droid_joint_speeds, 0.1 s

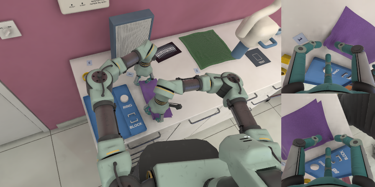R joints 83 9 -87 109 -135 115 106, 392 37 42, 0 0 -100, -72 70 0, 40, tips 0 -28 147, 24 14 146, -24 14 147. L joints 90 16 -95 68 -120 102 -84, 599 86 42, 0 0 -100, -25 -97 0, 40, tips 0 28 146, 25 -14 147, -24 -14 147. Torso joints 367. Base. Camera 39 228 854, 50 -14 -85, -10 -99 10

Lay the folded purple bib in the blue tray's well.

[-0.10, -0.01, -0.07, -0.03, -0.08, -0.08, 0.02, 0.72, 0.000, 0.000, 0.000, 0.000, 0.000, 0.000, 0.000, 0.000, 0.000, -0.08, -0.02, -0.02, -0.05, -0.02, -0.09, 0.02, 0.72, 0.000, 0.000, 0.000, 0.000, 0.000, 0.000, 0.000, 0.000, 0.000, 0.000, 0.000, 0.000, 0.00]
